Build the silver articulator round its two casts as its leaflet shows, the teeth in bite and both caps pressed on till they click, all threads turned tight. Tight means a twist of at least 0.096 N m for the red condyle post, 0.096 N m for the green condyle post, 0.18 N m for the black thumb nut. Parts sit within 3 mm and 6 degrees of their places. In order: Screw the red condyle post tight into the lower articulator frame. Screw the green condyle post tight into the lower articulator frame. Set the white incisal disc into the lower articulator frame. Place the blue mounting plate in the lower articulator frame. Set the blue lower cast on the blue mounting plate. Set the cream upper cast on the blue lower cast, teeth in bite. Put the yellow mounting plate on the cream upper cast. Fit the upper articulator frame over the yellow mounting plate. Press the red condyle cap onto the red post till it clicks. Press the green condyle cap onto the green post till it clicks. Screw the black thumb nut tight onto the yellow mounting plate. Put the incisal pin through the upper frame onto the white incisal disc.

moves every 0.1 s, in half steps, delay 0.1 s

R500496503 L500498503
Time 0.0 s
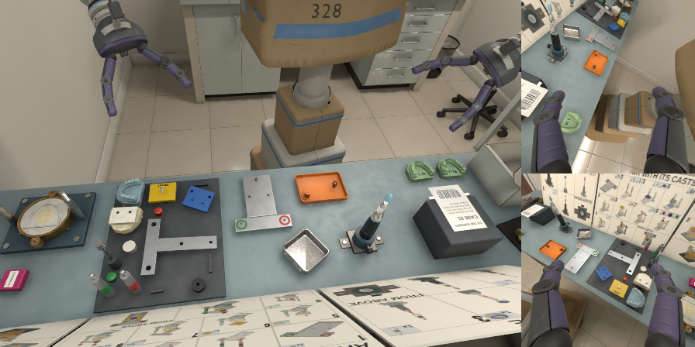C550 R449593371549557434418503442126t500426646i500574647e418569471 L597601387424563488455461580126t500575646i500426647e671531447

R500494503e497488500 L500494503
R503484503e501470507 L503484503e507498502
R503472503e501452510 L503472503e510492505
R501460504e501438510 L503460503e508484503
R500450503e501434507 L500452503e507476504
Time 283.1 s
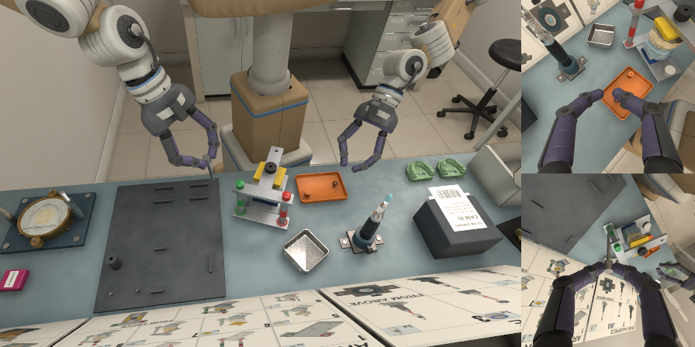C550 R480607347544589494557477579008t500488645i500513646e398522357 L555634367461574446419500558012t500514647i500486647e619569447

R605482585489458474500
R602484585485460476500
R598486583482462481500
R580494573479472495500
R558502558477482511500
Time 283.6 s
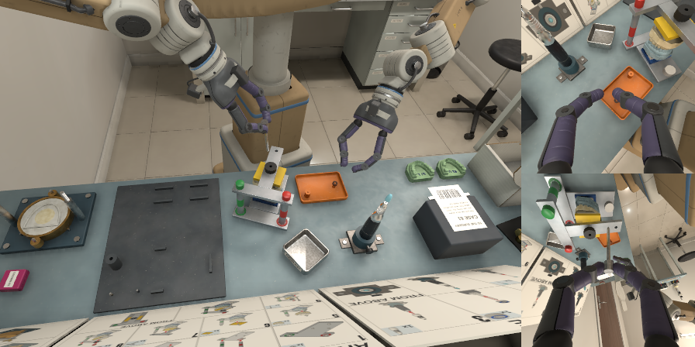C550 R506604367560580502522481596008t500488645i500513646e412529347 L555634367461574446419500558012t500514647i500486647e619569447

R536506541478490518500
R518504522481498518500
hold
R500498503496500504500
hold
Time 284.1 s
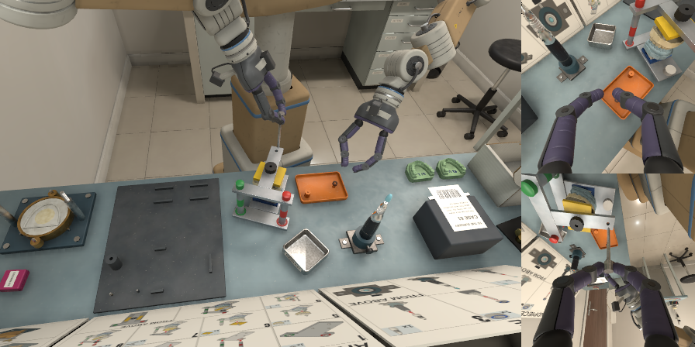C550 R512605374551586493518497598008t500488645i500513646e442529337 L556634367461574446419500558012t500514647i500486647e619569447

hold
R499498501
hold
R500498503
R500500503500502500500
R497502503
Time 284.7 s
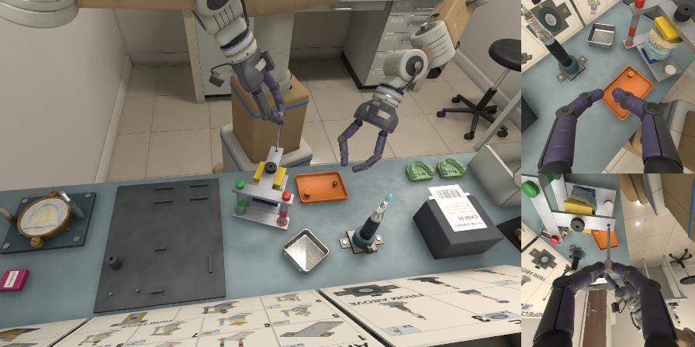C550 R512605374550586493517498599008t500488645i500513646e443528337 L555634367461574446419500558012t500514647i500486647e619569447

R497504503e499496501
R497506503
R500508503
R499510501
R499506501
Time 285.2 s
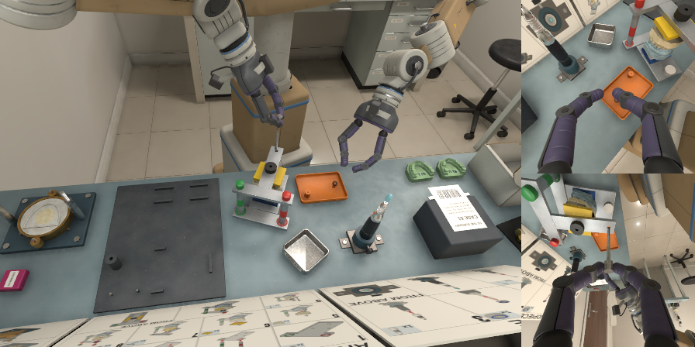C550 R512607374550586493518498598008t500488645i500513646e443529337 L555634367461574446419500558012t500514647i500486647e619569447

R500502503
hold
hold
hold
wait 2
R497498503
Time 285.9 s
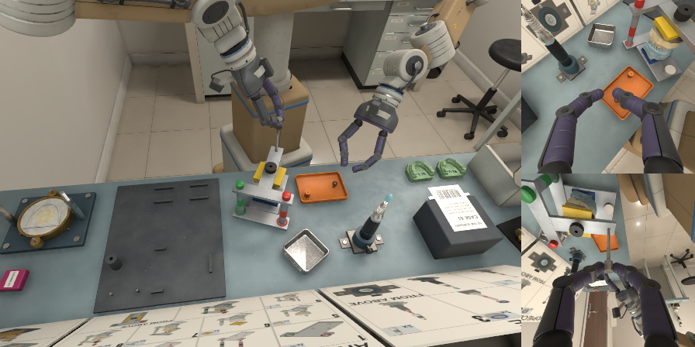C550 R512609374550586493518498598008t500488645i500513646e442531338 L555634367461574446419500558012t500514647i500486647e619569447

hold
hold
hold
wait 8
R500504503
R500514503
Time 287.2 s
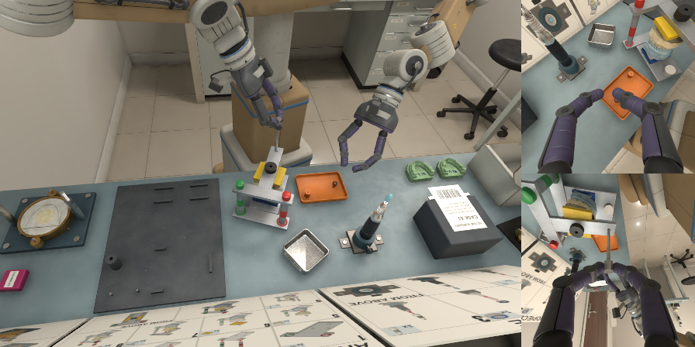C550 R511609374550586493518498598008t500488645i500513646e441531338 L555634367461574446419500558012t500514647i500486647e619569447

R500526503
R500538503
R499550501
R497554503
R497550503
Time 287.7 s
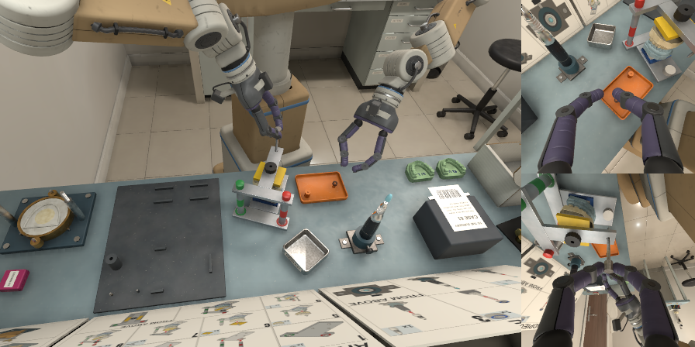C550 R512617374550586493518498598008t500488645i500513646e436540341 L555634367461574446419500558012t500514647i500486647e619569447

R499538501
R499528501
R500518503
R500510503
R500504503
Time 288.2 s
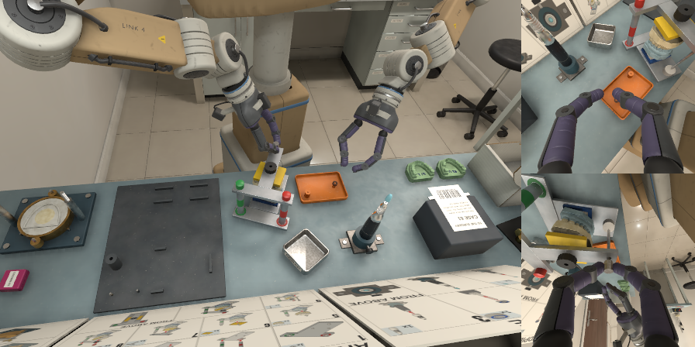C550 R511628374550586493518498598008t500488645i500513646e432548345 L555634367461574446419500558012t500514647i500486647e619569447

hold
hold
Rt500508497i500490497
Rt500503499i500497499
Rt500499500i500501500
Rt500497500i500503500
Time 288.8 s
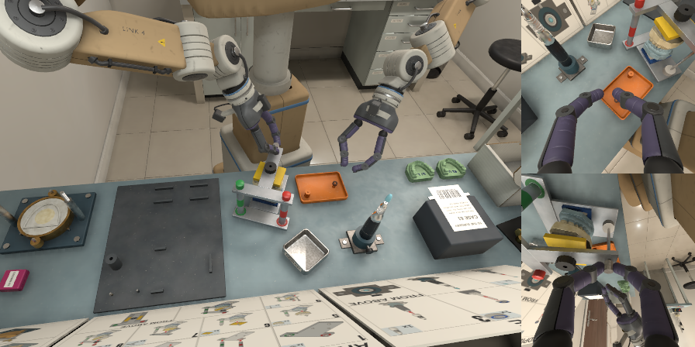C550 R512628374550586493518498598010t500487646i500514646e431549346 L555634367461574446419500558012t500514647i500486647e619569447

Rt500495500i500504500
Rt500493500i500506500
hold
L500498503
hold
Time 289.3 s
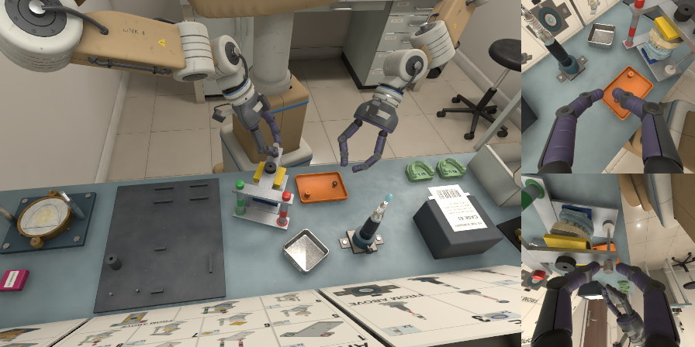C550 R511628374550586493518498598024t500480646i500520646e431549346 L555634367461574446419500558012t500514647i500486647e619569447

R500494503
R500488503
R500474500
R497460497t500493500i500507500
R495440491500500503500t500492500
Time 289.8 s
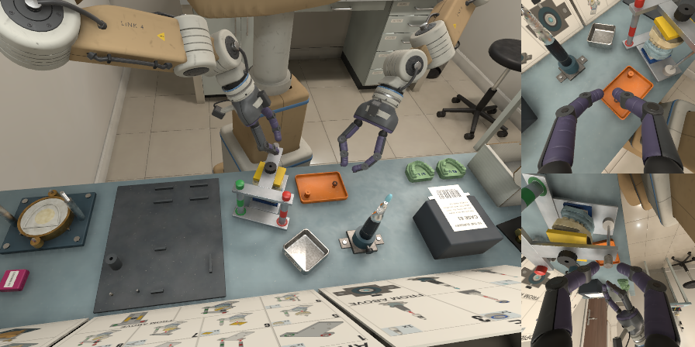C550 R512625374551586493518498598025t500479646i500521646e432547345 L555634367461574446419500558012t500514647i500486647e619569447

R492426483500498503500e523424470
R484428468498488513500
R474438453497478523500
R471458440495466532500
R468476434498458538500
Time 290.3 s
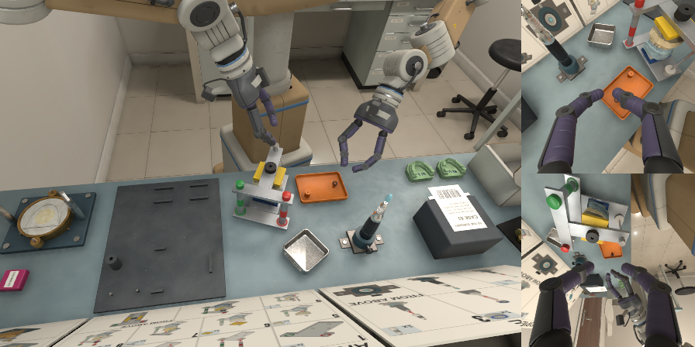C550 R507609366543590496507501600040t500471646i500527646e436528338 L555634367461574446419500558012t500514647i500486647e619569447

R475488447501464533500
R484492466502474523500
R492496486
hold
hold
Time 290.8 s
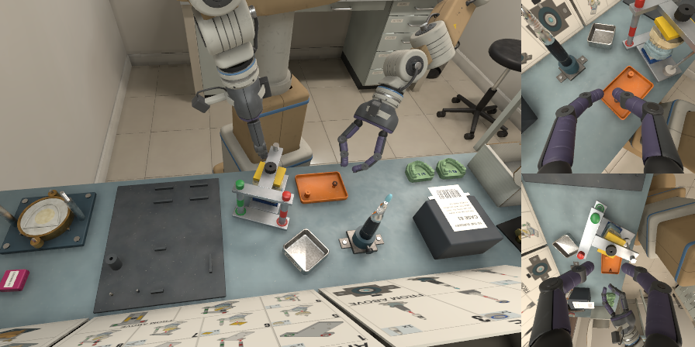C550 R502607356524597504484500599040t500471646i500528646e439517336 L555634367461574446419500558012t500514647i500486647e619569448

hold
hold
hold
hold
hold
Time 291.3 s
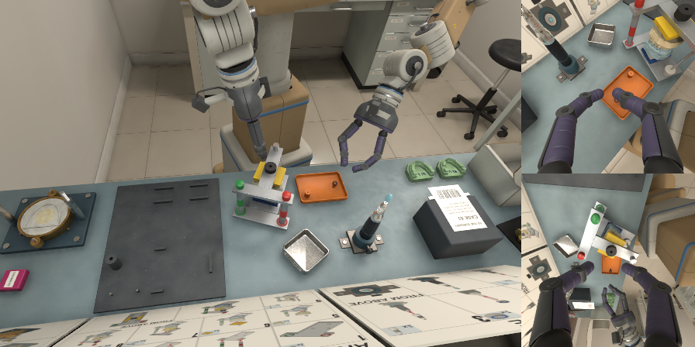C550 R502607356524597504484500599040t500471646i500528646e439517336 L555634367461574446419500558012t500514647i500486647e619569448

hold
hold
hold
hold
hold
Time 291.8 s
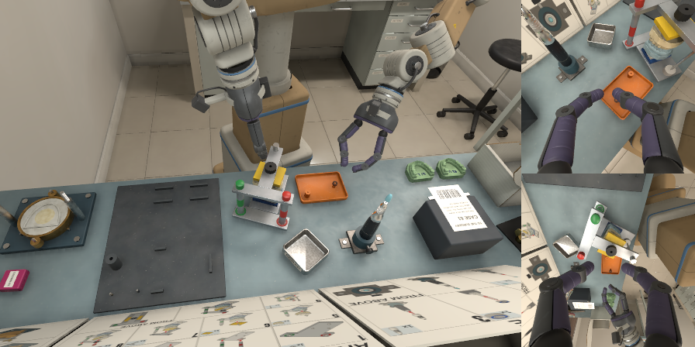C550 R502607356524597504484500599040t500471646i500528646e439517336 L555634367461574446419500558012t500514647i500486647e619569448

done
